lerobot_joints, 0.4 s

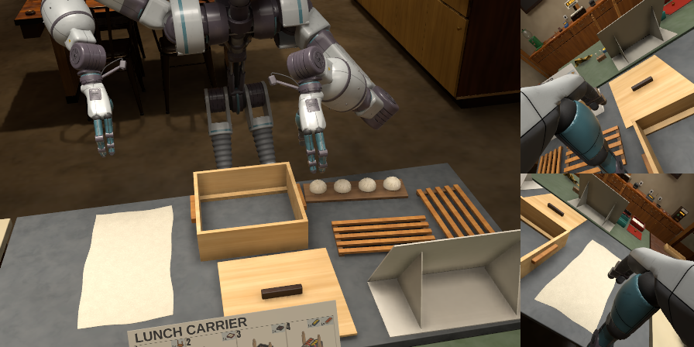R joints 49 125 -38 134 82 -28 40, 494 -489 269, 0 0 -100, 100 0 0, 119, tips 21 -14 152, 30 130 154, 6 130 155. L joints 84 25 -40 111 34 -108 47, 753 76 277, 0 0 -100, -100 0 0, 119, tips 22 14 152, 30 -130 154, 6 -130 154. Torso joints 443. Base. Camera 2047 -291 1125, -82 14 -56, 20 98 -4
{"right_j1.pos": 49.1, "right_j2.pos": 125.4, "right_j3.pos": -37.6, "right_j4.pos": 133.5, "right_j5.pos": 82.3, "right_j6.pos": -28.3, "right_j7.pos": 40.1, "right_grip.pos": 100, "right_thumb_x.pos": 21.3, "right_thumb_y.pos": -13.6, "right_thumb_z.pos": 151.9, "right_index_x.pos": 30.0, "right_index_y.pos": 129.6, "right_index_z.pos": 153.6, "right_middle_x.pos": 5.7, "right_middle_y.pos": 130.3, "right_middle_z.pos": 154.5, "left_j1.pos": 83.6, "left_j2.pos": 25.5, "left_j3.pos": -39.5, "left_j4.pos": 111.1, "left_j5.pos": 33.9, "left_j6.pos": -107.9, "left_j7.pos": 46.6, "left_grip.pos": 100, "left_thumb_x.pos": 21.6, "left_thumb_y.pos": 13.5, "left_thumb_z.pos": 151.9, "left_index_x.pos": 29.9, "left_index_y.pos": -129.6, "left_index_z.pos": 153.6, "left_middle_x.pos": 5.8, "left_middle_y.pos": -130.2, "left_middle_z.pos": 154.5, "t1.pos": 443.2, "forward.pos": 0.0, "left.pos": 0.0, "turn_left.pos": 0.0}

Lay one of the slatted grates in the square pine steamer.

{"right_j1.pos": 49.1, "right_j2.pos": 125.4, "right_j3.pos": -37.6, "right_j4.pos": 133.5, "right_j5.pos": 82.2, "right_j6.pos": -28.3, "right_j7.pos": 40.2, "right_grip.pos": 100, "right_thumb_x.pos": 21.2, "right_thumb_y.pos": -13.5, "right_thumb_z.pos": 151.9, "right_index_x.pos": 30.0, "right_index_y.pos": 129.5, "right_index_z.pos": 153.6, "right_middle_x.pos": 5.7, "right_middle_y.pos": 130.2, "right_middle_z.pos": 154.5, "left_j1.pos": 83.6, "left_j2.pos": 25.5, "left_j3.pos": -39.5, "left_j4.pos": 111.1, "left_j5.pos": 33.9, "left_j6.pos": -107.9, "left_j7.pos": 46.6, "left_grip.pos": 96, "left_thumb_x.pos": 21.6, "left_thumb_y.pos": 13.5, "left_thumb_z.pos": 151.9, "left_index_x.pos": 26.9, "left_index_y.pos": -129.6, "left_index_z.pos": 153.6, "left_middle_x.pos": 5.8, "left_middle_y.pos": -101.2, "left_middle_z.pos": 150.5, "t1.pos": 443.2, "forward.pos": -0.1, "left.pos": 0.3, "turn_left.pos": 0.0}
